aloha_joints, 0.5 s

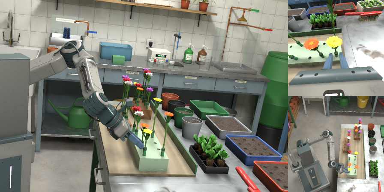R joints 106 60 -75 106 117 72 78, -472 -367 111, -38 -68 -63, -87 49 -1, 22. Torso joints 508. Base. Camera -1358 470 637, 70 -66 -27, -65 -75 13
[1.844, 1.050, -1.311, 1.842, 2.048, 1.259, 1.368, 0.20, 0.508, 0.000, 0.000, 0.000]

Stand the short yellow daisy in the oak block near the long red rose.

[1.861, 1.104, -1.279, 1.783, 2.095, 1.232, 1.389, 0.20, 0.509, 0.000, 0.000, 0.000]
